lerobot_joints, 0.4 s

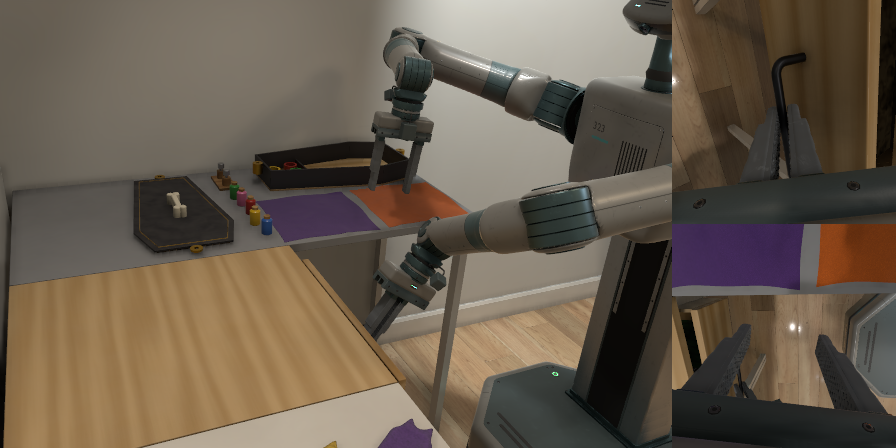R joints 110 59 -100 129 -85 86 -11, 495 -289 892, 14 0 -99, -98 18 -13, 74. L joints 89 4 -120 97 -134 69 23, 657 -48 660, 57 1 -82, 82 1 57, 10. Torso joints 555. Base. Camera 1188 906 1423, -39 -82 -42, -91 40 6
{"right_j1.pos": 109.9, "right_j2.pos": 59.0, "right_j3.pos": -100.3, "right_j4.pos": 128.8, "right_j5.pos": -85.1, "right_j6.pos": 86.0, "right_j7.pos": -10.9, "right_grip.pos": 58, "left_j1.pos": 88.8, "left_j2.pos": 4.3, "left_j3.pos": -120.5, "left_j4.pos": 97.5, "left_j5.pos": -133.8, "left_j6.pos": 68.8, "left_j7.pos": 22.6, "left_grip.pos": 8, "t1.pos": 554.7, "forward.pos": 0.0, "left.pos": 0.0, "turn_left.pos": 0.0}

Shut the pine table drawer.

{"right_j1.pos": 109.9, "right_j2.pos": 59.0, "right_j3.pos": -100.3, "right_j4.pos": 128.7, "right_j5.pos": -85.1, "right_j6.pos": 86.0, "right_j7.pos": -11.0, "right_grip.pos": 58, "left_j1.pos": 88.6, "left_j2.pos": 4.2, "left_j3.pos": -120.4, "left_j4.pos": 92.9, "left_j5.pos": -133.4, "left_j6.pos": 66.0, "left_j7.pos": 19.1, "left_grip.pos": 0, "t1.pos": 554.7, "forward.pos": 0.0, "left.pos": 0.0, "turn_left.pos": 0.0}
